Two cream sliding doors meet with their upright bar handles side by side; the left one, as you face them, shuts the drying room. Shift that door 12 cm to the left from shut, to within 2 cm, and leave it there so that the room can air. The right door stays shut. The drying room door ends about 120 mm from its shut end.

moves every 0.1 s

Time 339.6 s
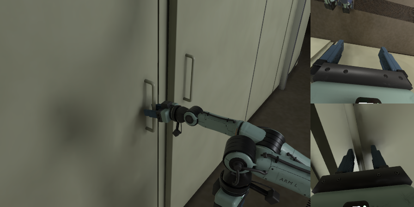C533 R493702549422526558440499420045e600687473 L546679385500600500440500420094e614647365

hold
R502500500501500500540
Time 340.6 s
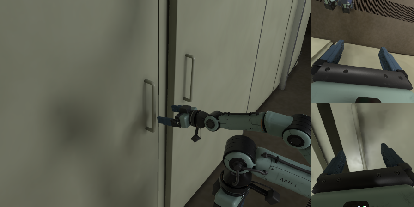C533 R513697534422526558441500420094e618662461 L547679385500600500440500420094e614647365

R517497489e518487495
Re509494499
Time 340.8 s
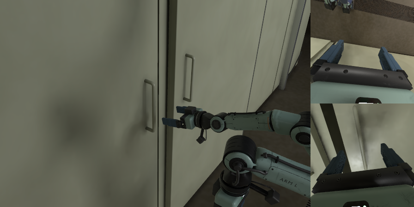C533 R516697532422526558440500420094e622659460 L547679385500600500440500420094e614647365

hold
hold
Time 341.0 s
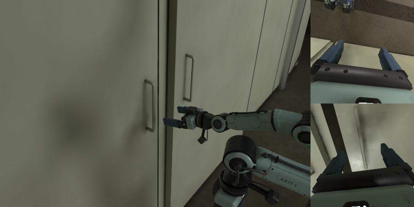C533 R517697532423526558440500420094e623659459 L547679385500600500440500420094e614647365

hold
hold
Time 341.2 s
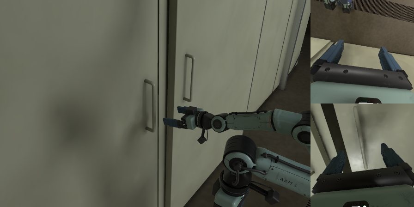C533 R517697532423526558440500420094e623659459 L547679385500600500440500420094e614647365

R500500500
hold
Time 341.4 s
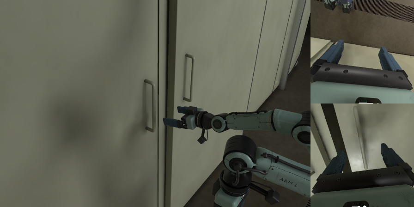C533 R517697532423526558440500420094e623659459 L547679385500600500440500420094e614647365

hold
hold
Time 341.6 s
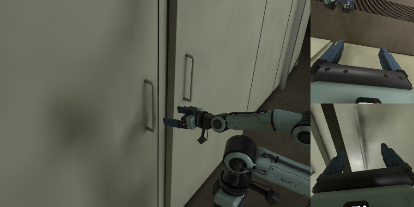C533 R517697532423526558440500420094e623659459 L547679385500600500440500420094e614647365

done
